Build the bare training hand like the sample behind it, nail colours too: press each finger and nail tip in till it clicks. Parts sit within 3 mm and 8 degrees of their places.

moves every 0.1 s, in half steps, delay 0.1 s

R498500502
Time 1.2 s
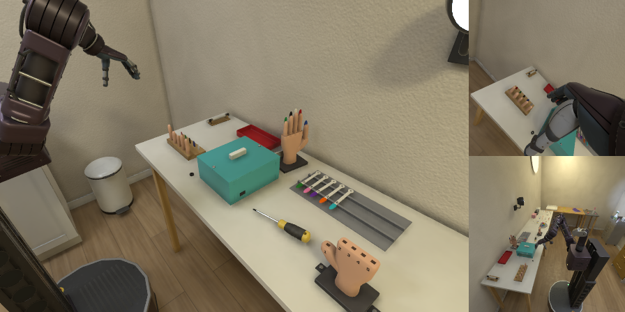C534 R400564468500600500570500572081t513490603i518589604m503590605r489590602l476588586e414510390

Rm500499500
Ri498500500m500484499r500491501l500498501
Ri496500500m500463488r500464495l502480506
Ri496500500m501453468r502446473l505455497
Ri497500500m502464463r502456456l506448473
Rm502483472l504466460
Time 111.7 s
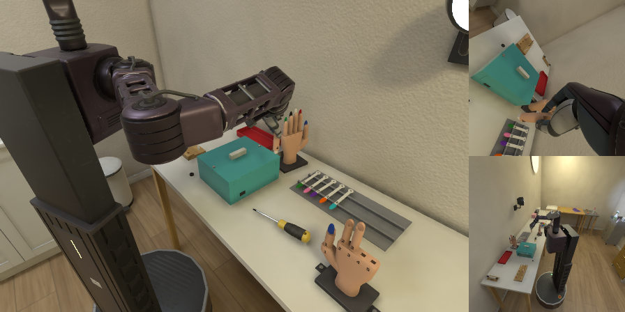C534 R523586407539592510475500597006t513525605i513550606m506538554r492535549l482534544e460544342

R556478412498548499500e479488493
R557478410498550499500
R555480409498550499500
R554482409498550499500
R551486409498550499500
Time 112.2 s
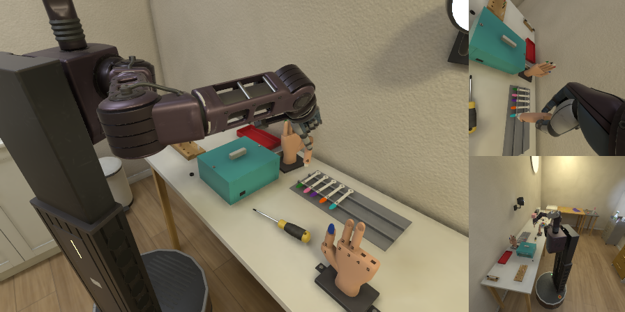C534 R540580379539592490524500597006t513525605i513550606m506538554r492535549l482534544e456539341

R551490409498550499500e507490504
R550494407498548499500e511492506
R548500406498548499500e520490509
R548508403498548499500
R543524412498546499500
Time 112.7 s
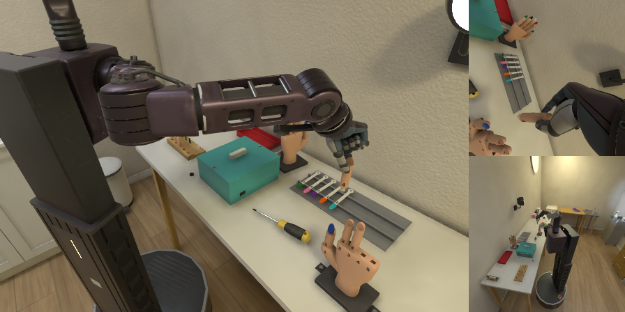C534 R552579353531592475564500577006t513525605i513550606m506538554r492535549l482534544e460536343

R537540422498540499500
R525562450498526499500
R512576477498514499500
R503574495
R499560502
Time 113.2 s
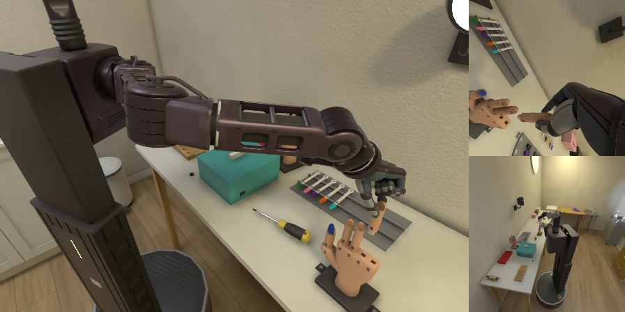C534 R558593340525592468579500562006t513525605i513550606m506538554r492535549l482534544e465542344

R499542506
R499524506
R498510504
R498502504
hold
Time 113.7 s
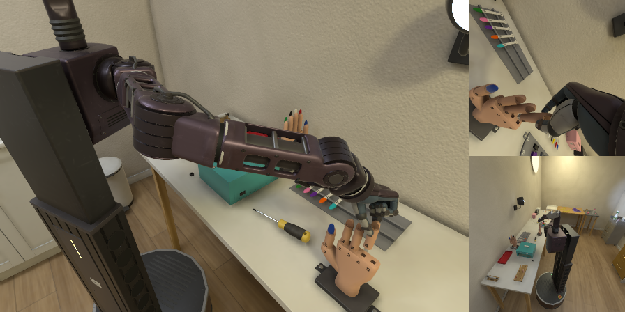C534 R558601340525591468579500562006t513525605i513550606m506538554r492535549l482534544e466545344

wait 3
R499498506
R498498508
Re500508500
hold
hold
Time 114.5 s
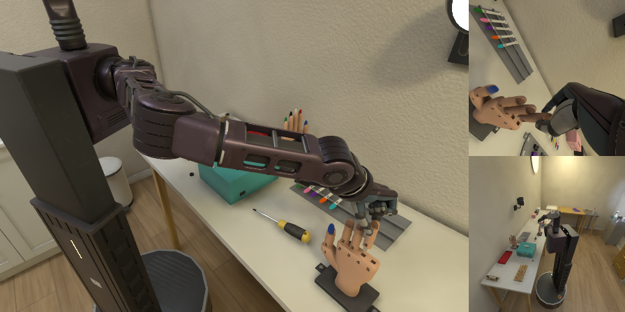C534 R558601341525591468579500562006t513525605i513550606m506538554r492535549l482534544e466545344

hold
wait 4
R498510504
R498520504
R500520504
R500514504
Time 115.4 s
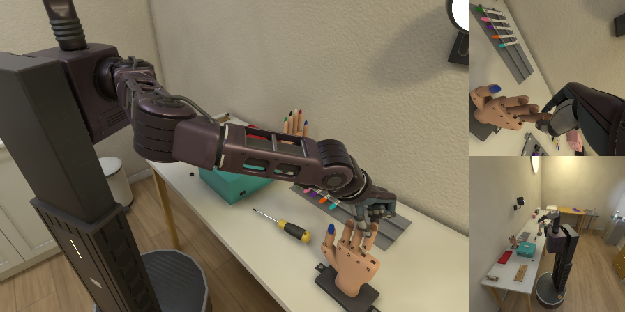C534 R558604340525591468578500562006t513525605i513550606m506538554r492535549l482534544e466547344

R498512504
R498510504
hold
hold
hold
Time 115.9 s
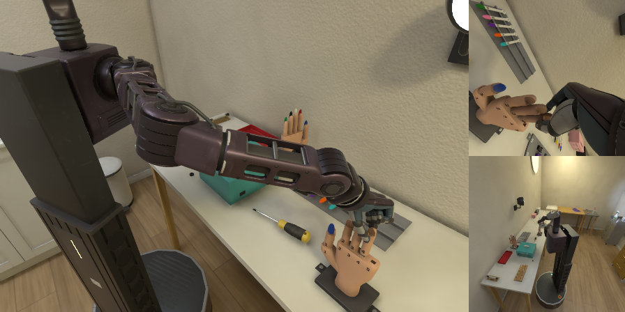C534 R558607341525591468579500562006t513525605i513550606m506538554r492535549l482534544e466548344

R499510502500508500500t501519493i503482492m500500501
R499520502500516500500t503532484i506469482
R501524503500512500500t505541475i509461472m499500500l500501500
R502524501t506541475m500500499r500501499l500501499
R501526498499502502500i510461471m500500498
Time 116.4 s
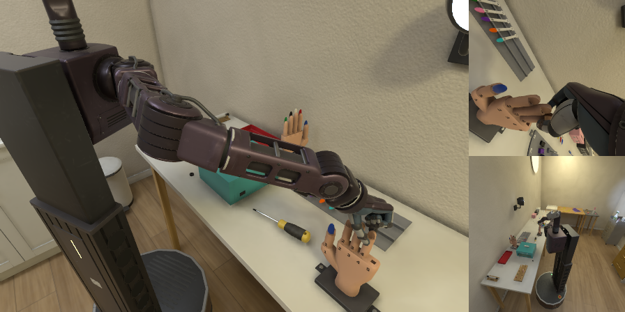C534 R558610341523591466583500556004t510527604i513549605m505538555r492535549l482534544e468547345

R504528497
R506528497
hold
hold
R504512500
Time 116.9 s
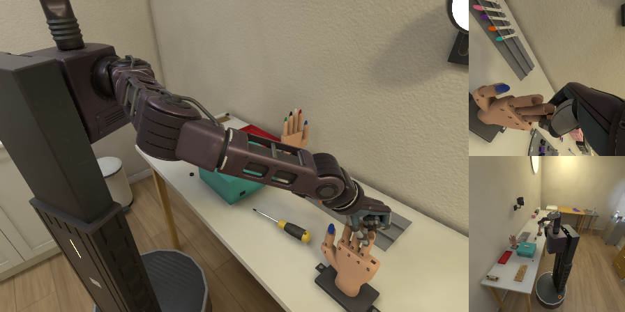C534 R558610340523591466584499555003t509529603i513551605m506538553r492536548l482535543e469547346

R504500502
R504498502
R503496504
hold
hold
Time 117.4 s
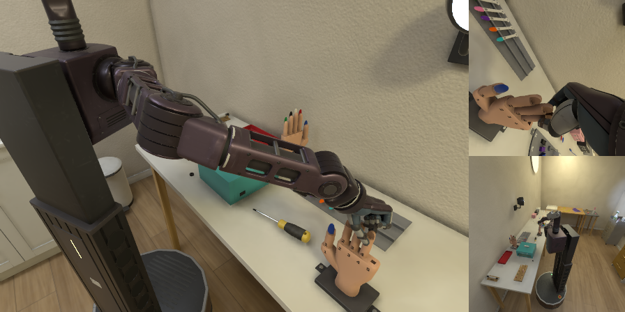C534 R558610340522592466583501555003t511528603i513551605m506538553r492536548l482535543e468545345

Rt505531484i507467482
Rt501511496i502488496
R500494504t500499500i500501500
R500486504t500498500i499504500e496502498
R497468505500498500500t500497500i499506500
R493450512500496500500t501487500i500515500m500500502r500500502l500500501
